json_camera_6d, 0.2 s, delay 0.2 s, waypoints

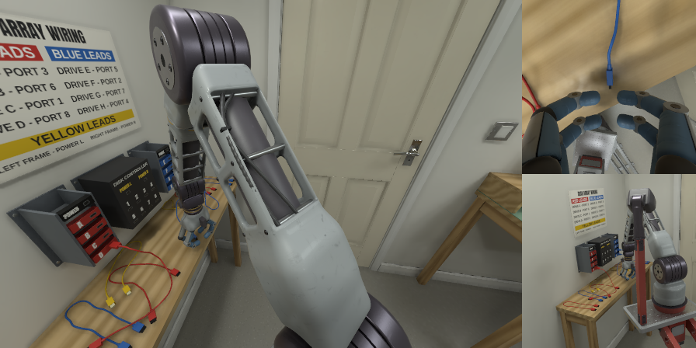R -232 241 695, -6 83 55, 60 -41 69, 21, tips 19 -18 131, 18 18 131, -18 18 131, -18 -18 131. Base. Camera 1414, 0 -86 -51
{"arm": {"position": [-0.232, 0.241, 0.695], "rotation": [-0.797, -0.369, 0.477, 0.601, -0.410, 0.687], "gripper": 0.021, "thumb": [0.019, -0.018, 0.131], "index": [0.018, 0.018, 0.131], "middle": [-0.018, 0.018, 0.131], "ring": [-0.018, -0.018, 0.131]}, "base": [0.000, 0.000, 0.000]}

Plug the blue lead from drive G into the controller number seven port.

{"arm": {"position": [-0.232, 0.241, 0.695], "rotation": [-0.792, -0.370, 0.485, 0.608, -0.406, 0.682], "gripper": 0.020, "thumb": [0.019, -0.018, 0.131], "index": [0.018, 0.019, 0.131], "middle": [-0.018, 0.018, 0.131], "ring": [-0.018, -0.018, 0.131]}, "base": [0.000, 0.000, -0.001]}
